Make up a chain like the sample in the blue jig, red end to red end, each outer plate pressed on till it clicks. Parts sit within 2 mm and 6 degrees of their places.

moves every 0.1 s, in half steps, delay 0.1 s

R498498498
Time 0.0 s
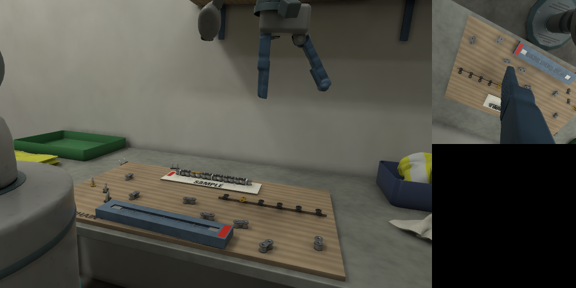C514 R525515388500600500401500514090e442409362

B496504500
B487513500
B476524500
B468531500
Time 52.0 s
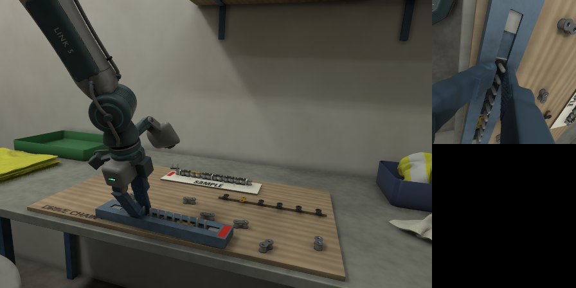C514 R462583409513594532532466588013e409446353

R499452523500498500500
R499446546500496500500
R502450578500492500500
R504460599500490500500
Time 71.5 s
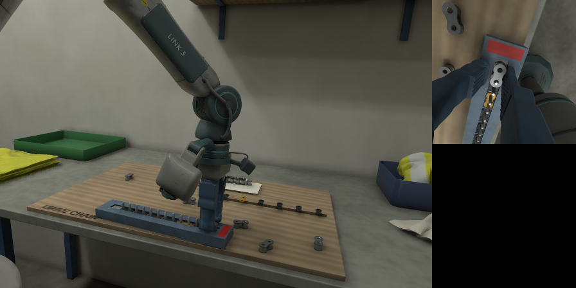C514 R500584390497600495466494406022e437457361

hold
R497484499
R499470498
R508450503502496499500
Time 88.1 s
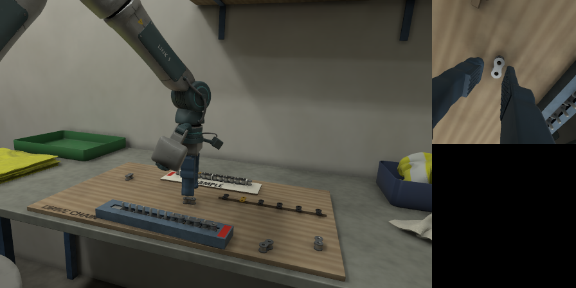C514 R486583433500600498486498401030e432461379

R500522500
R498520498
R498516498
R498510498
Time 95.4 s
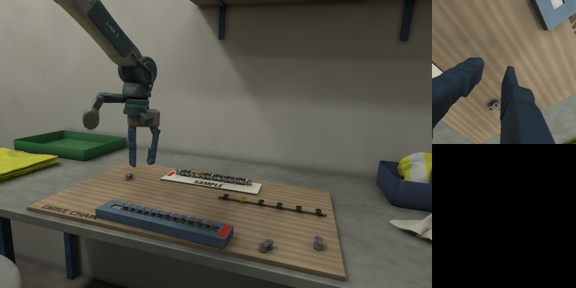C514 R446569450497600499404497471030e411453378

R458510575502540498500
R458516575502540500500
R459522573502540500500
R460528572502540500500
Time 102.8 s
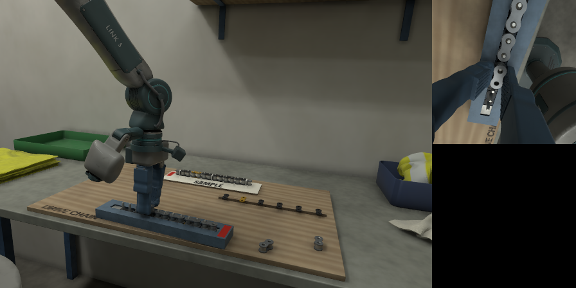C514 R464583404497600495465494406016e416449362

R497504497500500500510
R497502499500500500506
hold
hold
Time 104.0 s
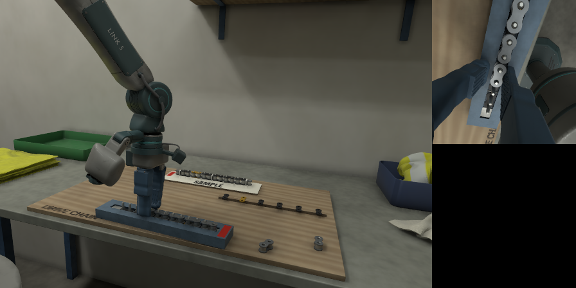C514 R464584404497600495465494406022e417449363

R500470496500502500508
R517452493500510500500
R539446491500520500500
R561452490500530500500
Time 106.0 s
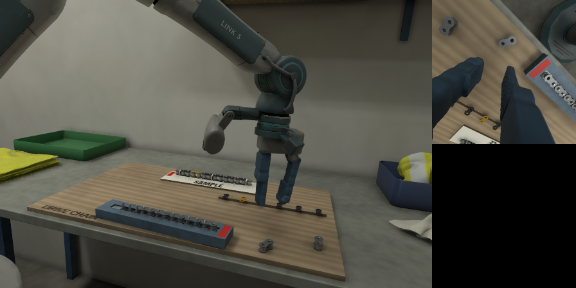C514 R530570393496600500400496492030e450465361

R578514486500538496500
R578522487500538496500
R575528486500538498500
R563538487500532498500
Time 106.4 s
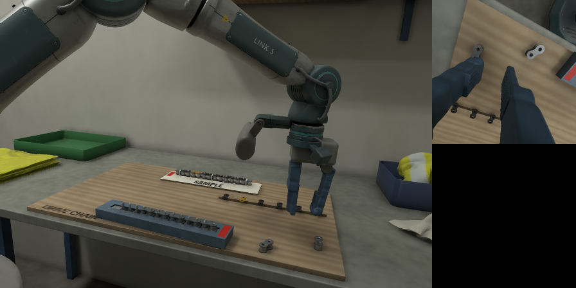C514 R547574390497600501402497519030e461475362

R543540492500522498500
R522534496499512496500
R508524497
R499510498501500497500
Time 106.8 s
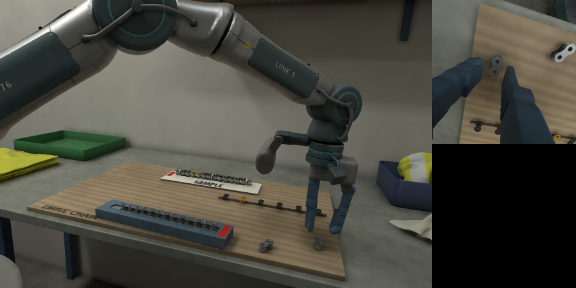C514 R555582389498600500406498533030e469485362

R497502499
hold
hold
R501506497500500500492
R503516497
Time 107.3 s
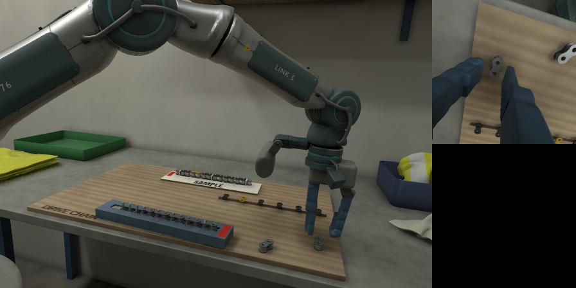C514 R555583389498600501406498533030e470485362

R503524497
R499524498
R497520499
R497516499
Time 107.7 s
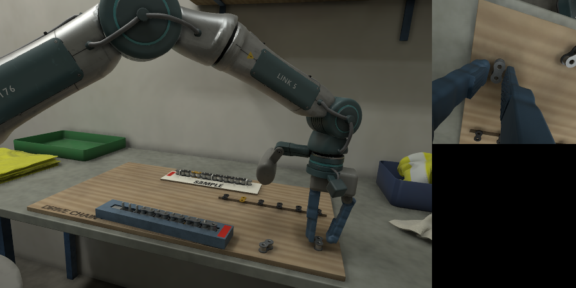C514 R556588389498600501406498533022e471487363

R497510499
R497508499
hold
hold
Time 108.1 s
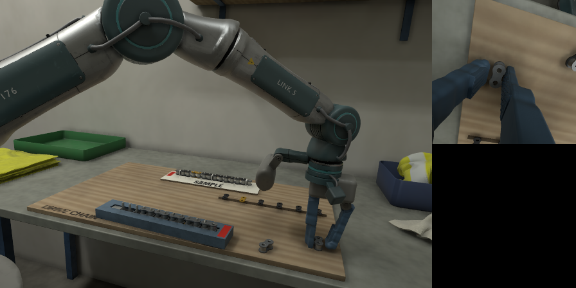C514 R556590389498600501406498533022e472488363

R497502499500500500490
hold
hold
hold
R497502499500500500493
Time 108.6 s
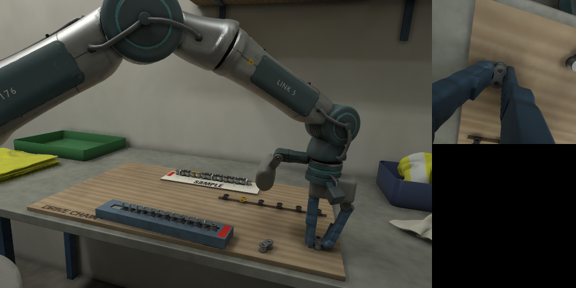C514 R556590389498600501406498533017e472488363

hold
hold
R497502499500500500504
hold
hold
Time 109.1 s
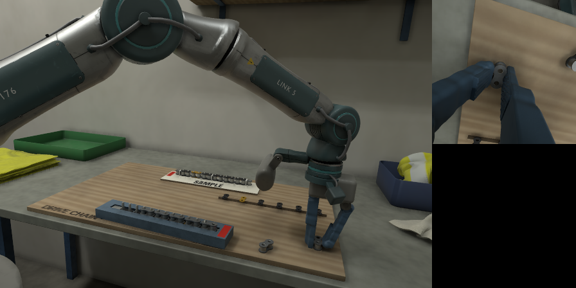C514 R556590389498600501406498533016e472488363

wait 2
R497488499
R496472499500502500500
R482446502500508500500
R462432505500516500500
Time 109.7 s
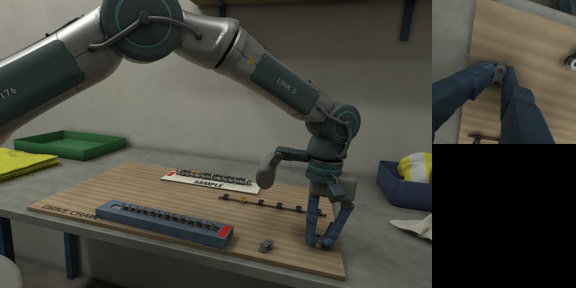C514 R556589389498600501406498533016e471488363

R436432511500526500500
R419442514501536502500
R411454518501540502500
R410464519501540502500
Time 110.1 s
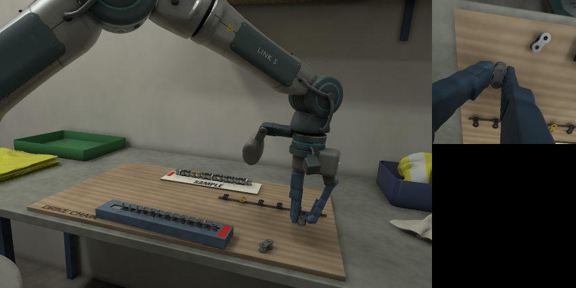C514 R545576391499600501413498549016e461475362

R408474518501540502500
R409478517501540502500
R410482516501540501500
R410484519501540501500
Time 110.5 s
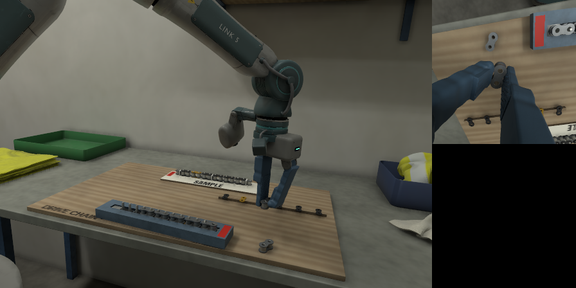C514 R527571395499600502430498572016e448464361

R409486518503540503500
R410488519503540502500
R410492517502540501500
R410494517502540501500
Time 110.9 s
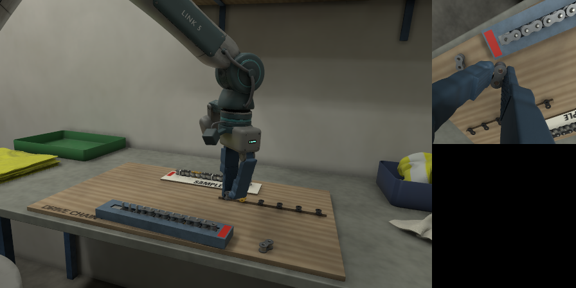C514 R509568399499600503453496588016e435456360

R410496518502540501500
R409496517501540503500
R411498518501540502500
R411500518502540500500
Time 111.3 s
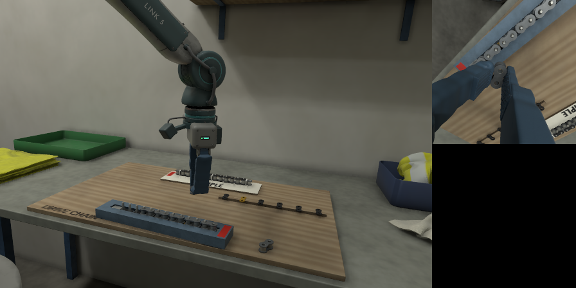C514 R491568403500600504480496598016e423450358

R410504516502540500500
R409508516502540500500
R410512517502540502500
R413516519502540502500
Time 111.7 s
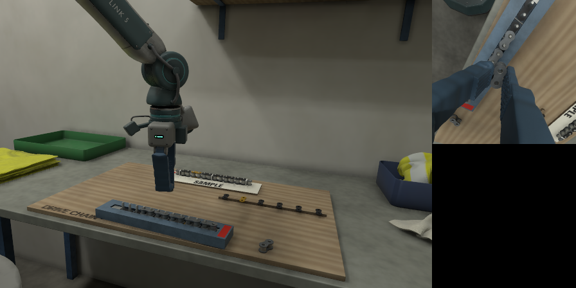C514 R473569407502600505509495600016e413447356

R425524515502534500500
R441530511500526500500
R466530505501516502500
R486524503
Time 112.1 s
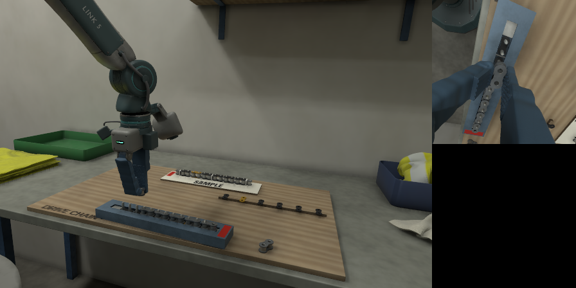C514 R458574410503600505532495595016e408446356

R497512499
hold
hold
R497498499
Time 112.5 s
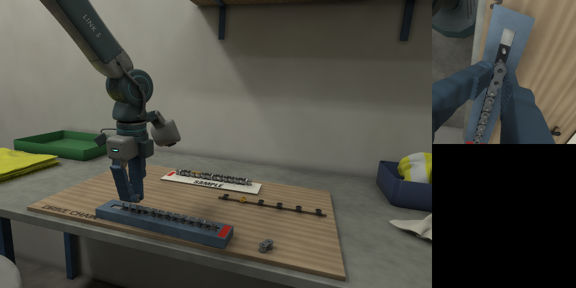C514 R457578411502600505535495594016e409446357

hold
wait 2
R498502501
R498506501
R498508501
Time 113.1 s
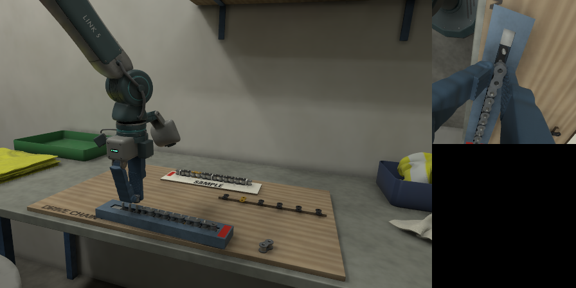C514 R457578411502600505535495594016e409446358

R497508499503500501500
R497508499
R499506498
R499506498
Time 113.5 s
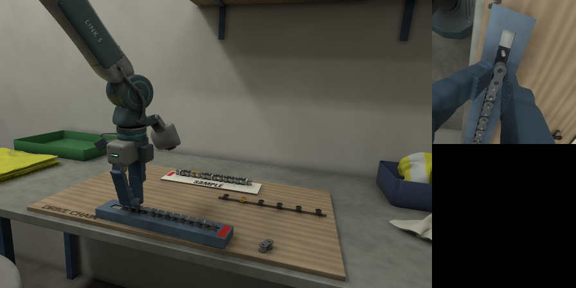C514 R457580411501600506535494593016e410447359

R499508498
R497510499
R497508499
R497506499
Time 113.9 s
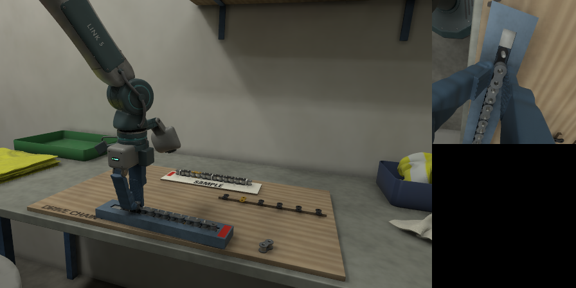C514 R457583411501600506535494593016e411447360

R499504498499498498510
R499502498499498498506
R497500499500500500500
hold
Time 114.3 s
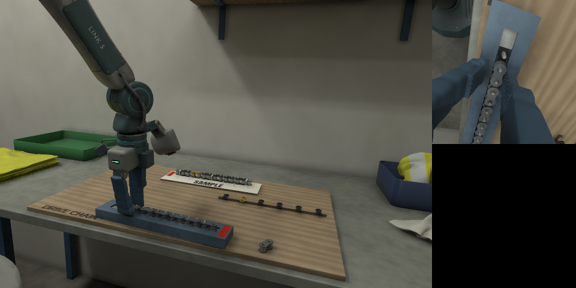C514 R457584411502600505534494594024e412448361

hold
hold
R499496496
hold
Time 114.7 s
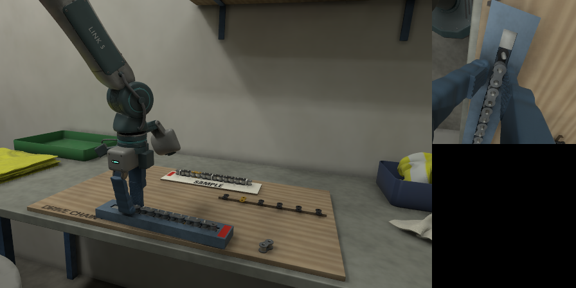C514 R457584411502600505535494594022e412448361

hold
R497498499
hold
hold
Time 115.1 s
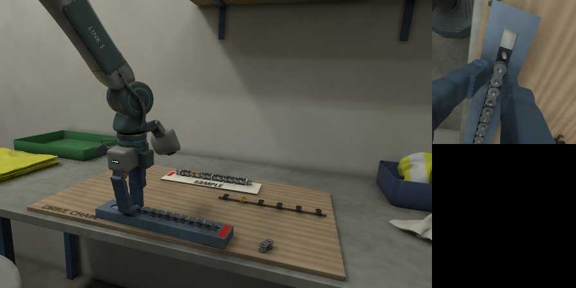C514 R457584411502600505535494594022e412448361

R497486499
R502470499500498500508
R517454493500492500500
R537446486500484500500
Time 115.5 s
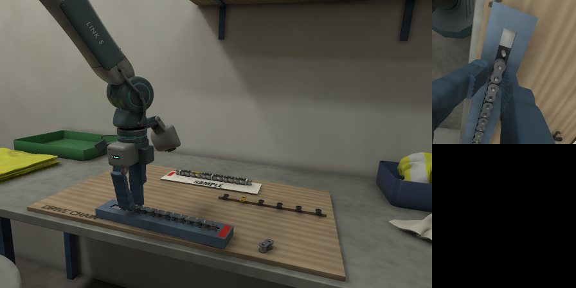C514 R457580411501600505534494594022e411447360

R562450477500474500500
R579460472498466501500
R589474467498462499500
R589480468498462498500
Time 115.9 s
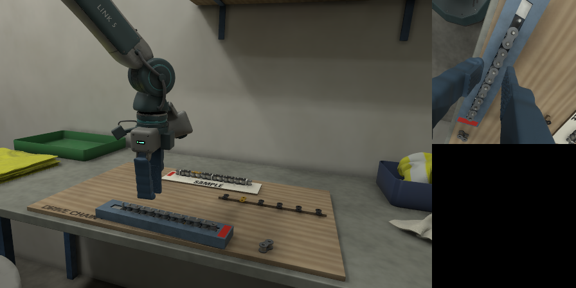C514 R471571406500600505515495599030e412447356

R588486466498462498500
R588490466498462498500
R588496466498462498500
R589498467498460498500
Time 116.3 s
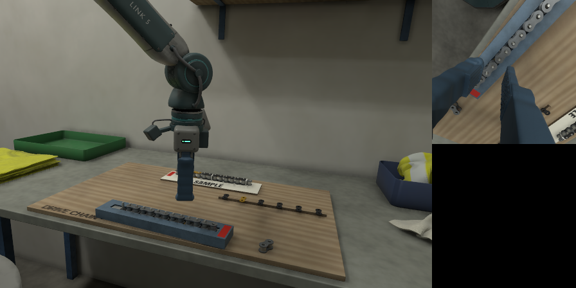C514 R489569400499600505488495599030e421449357

R589502468498460500500
R589504468498462498500
R589510468497462497500
R587516466497462497500
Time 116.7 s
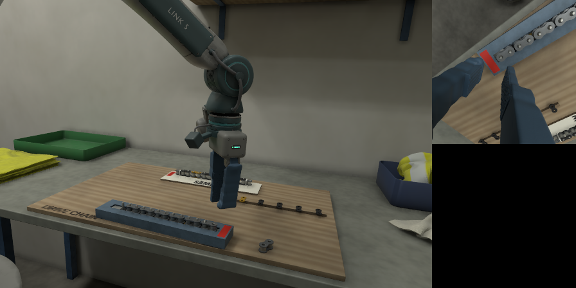C514 R507570394498600503461496592030e433454358

R585524468498464499500
R580530471499466497500
R562538477499474497500
R540542485500482497500
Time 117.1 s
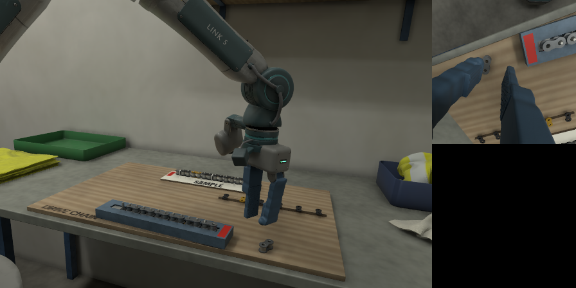C514 R524576387498600502439497579030e446462358

R519536492
R507524495500496497500
R498510499
hold
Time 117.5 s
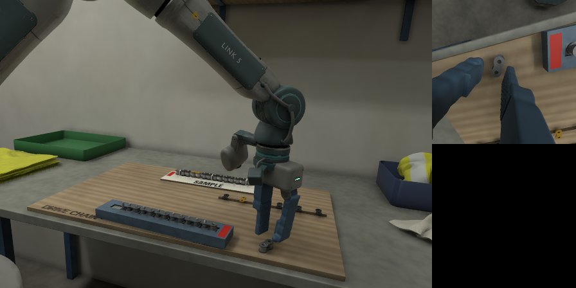C514 R528583386499600502434498575030e452466359

hold
hold
R497506495500500500492
R498514493500498500500
R498522493
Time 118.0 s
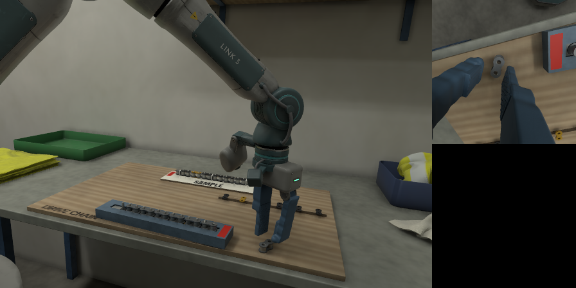C514 R528584386499600501434498575030e453466359

R500522497
R498520499
R497514500
R497510500
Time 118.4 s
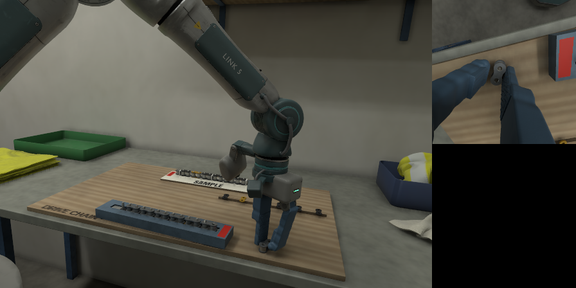C514 R528589385499600501434498575022e455468360

R498506499
hold
R497500497500500500490
hold
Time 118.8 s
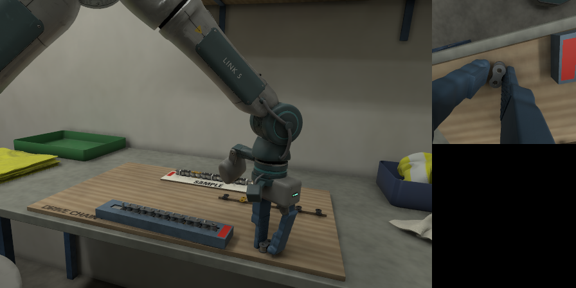C514 R528590385499600501434498575022e455469360

hold
R497500497500500500493
hold
hold
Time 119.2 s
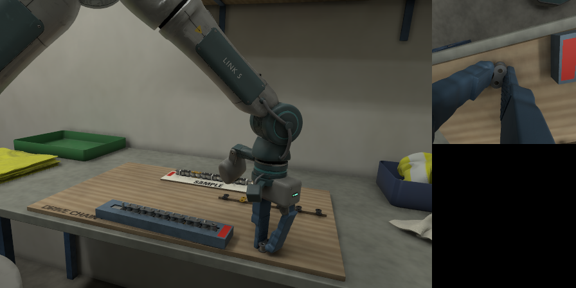C514 R528590385499600501434498575016e455469360

R497488497500500500504
R496472499
R483448504500506500500
R467432511500512500500
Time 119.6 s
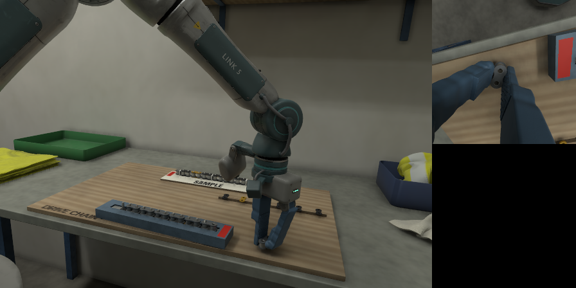C514 R528587385499600501434498575016e454468360

R436430519502522501500
R415438526502532501500
R399452532502538501500
R396464535502540501500
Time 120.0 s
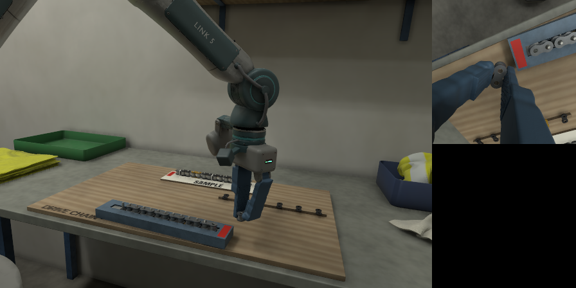C514 R515574390500600502448498586016e442459358

R394474535503540504500
R393478536503540503500
R392484536501540503500
R394490535502540501500
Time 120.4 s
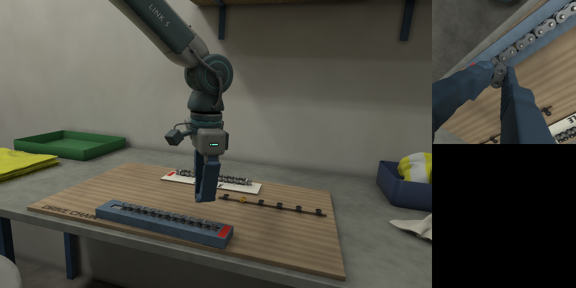C514 R494569397499600503474497597016e427451357

R394494536504540501500
R394496535504540503500
R395500536502538502500
R396506536502538502500
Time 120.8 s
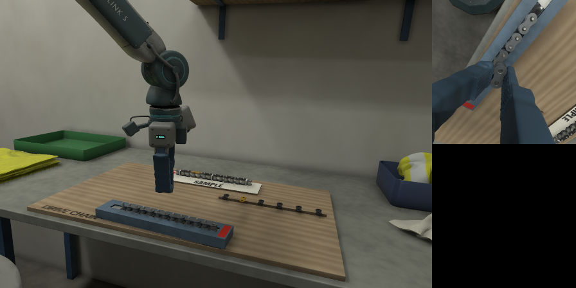C514 R473569405500600504502496600016e414447355

R398512535502538502500
R403518531504536501500
R421526524502530502500
R443530518502522501500
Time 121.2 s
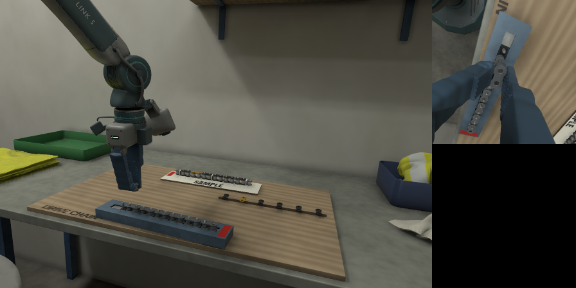C514 R452572412502600505530495595016e404445354

R468530511
R487524505
R497514499
hold
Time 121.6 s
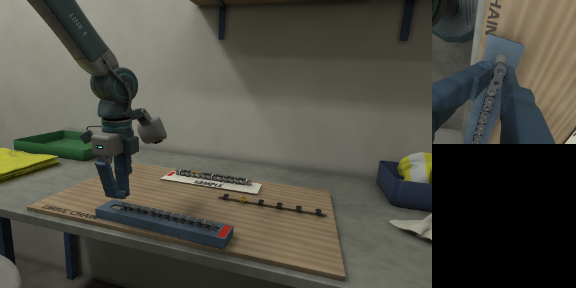C514 R448577414501600505534495594016e405445357

hold
hold
R497500499
R498504501499502498500
R500508500
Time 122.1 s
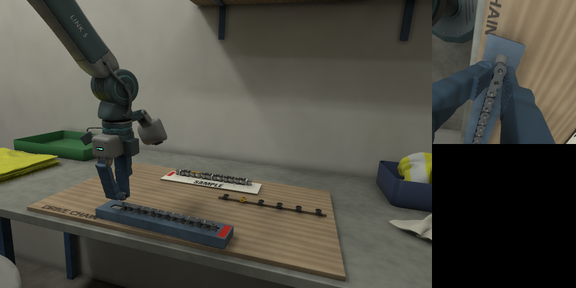C514 R448578414501600505534494594016e406446357

R499510498
R499510498502498499500
R497510499
R497510499
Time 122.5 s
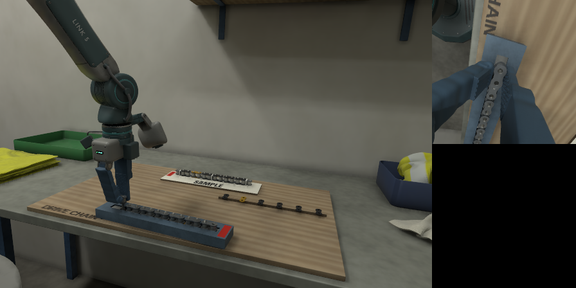C514 R448580414502600505535494594016e407446359

R498510501
R500508500
R499506498
R499504498500500500510
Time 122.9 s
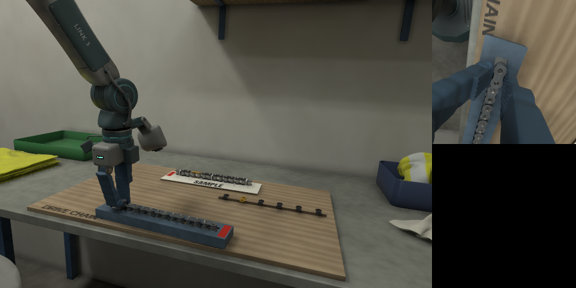C514 R448583414502600506534494594016e408447360

R497502499500500500506
hold
hold
hold
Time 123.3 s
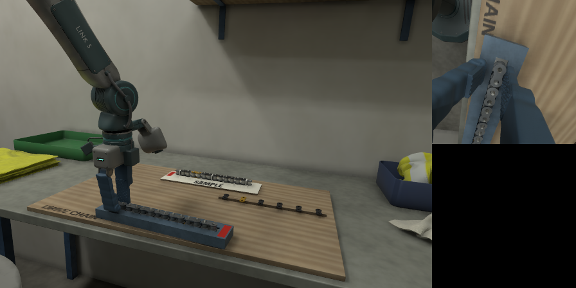C514 R448584414502600506534494594025e408447361

R499496496
hold
hold
hold
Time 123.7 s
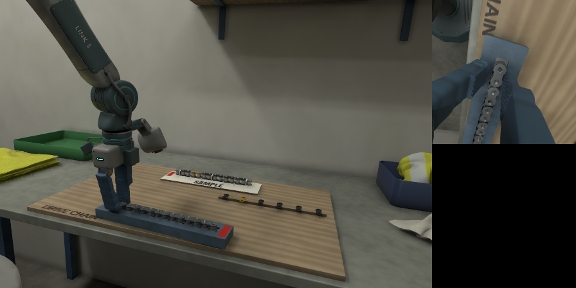C514 R448583414502600506534494594022e408447361

R497484499
R501470502500498500503
R514454509502490499503
R532450518502478499503
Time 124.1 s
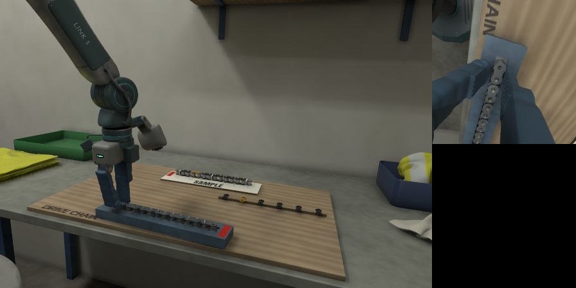C514 R448581414502600506534494594022e407446359

R546454526504468499500
R551466528504462499500
R553478530504460499500
R554482529506460499500
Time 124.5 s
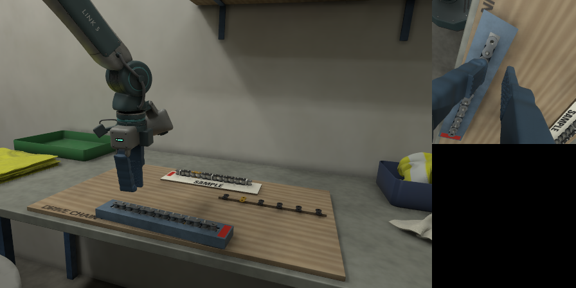C514 R456572419501600508515492599025e408446358

R554486530506460499500
R553488528506460500500
R553492529504460500500
R553494529504460500500
